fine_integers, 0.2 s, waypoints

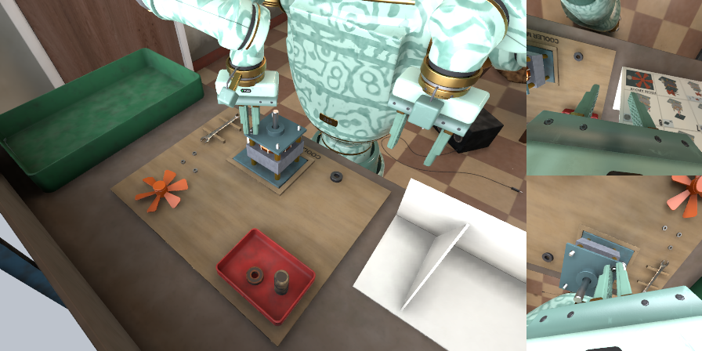R 431 -34 952, 0 0 -100, 58 -82 0, 9. L 352 260 1012, 0 0 -100, -1 100 0, 52. Base. Camera 777 320 1375, -47 -44 -76, -66 75 -3
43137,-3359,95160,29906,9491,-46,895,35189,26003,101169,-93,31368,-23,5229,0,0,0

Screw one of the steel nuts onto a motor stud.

43280,-3311,95215,31368,1587,62,0,35221,25991,101149,-94,31376,-21,5229,6,-7,-3
